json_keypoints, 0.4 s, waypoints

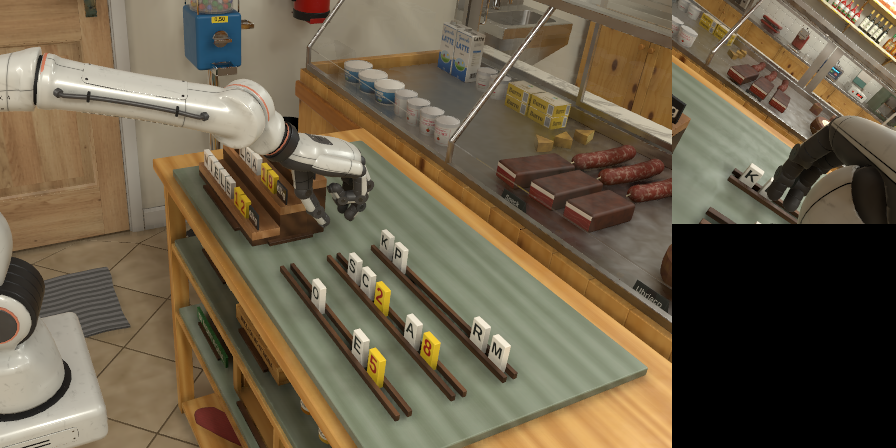R 616 -73 165, 22 1 -97, 97 2 22, 24, tips 21 44 176, 34 89 178, 9 89 178, -14 57 94, -30 56 84. Base. Camera 86 -1033 784, 42 75 -51, 89 -45 6
{"arm": {"points": [588.9, -74.2, 281.6, 594.5, -73.0, 159.8, 637.2, -72.2, 169.6], "thumb": [20.8, 44.1, 176.4], "index": [34.2, 89.1, 178.0], "middle": [8.8, 89.5, 177.9], "ring": [-13.8, 57.5, 93.8], "little": [-30.0, 55.7, 84.4]}, "base": [0.0, 0.0, 0.000]}

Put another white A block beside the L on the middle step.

{"arm": {"points": [613.5, -217.6, 244.7, 620.2, -218.7, 122.8, 663.2, -217.9, 133.2], "thumb": [20.9, 44.0, 176.4], "index": [34.2, 88.6, 178.0], "middle": [8.8, 89.7, 178.1], "ring": [-13.9, 57.5, 93.9], "little": [-29.5, 55.7, 84.4]}, "base": [0.0, -0.1, 0.000]}
